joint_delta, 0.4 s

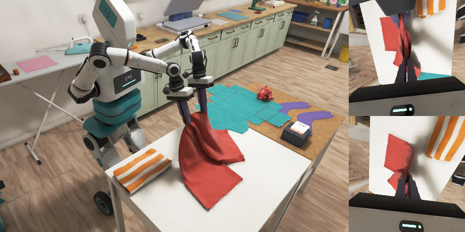R joints 143 2 -135 83 -45 58 147, 547 -27 399, 36 2 -93, -93 6 -36, 9. L joints 125 27 -110 85 110 -72 -45, 567 98 406, 33 -14 -93, -93 13 -35, 4. Torso joints 322. Base. Camera 1011 -835 1099, -45 67 -59, 82 57 3

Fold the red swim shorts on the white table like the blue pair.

R511505539429458563490496 L536483517439504488470496
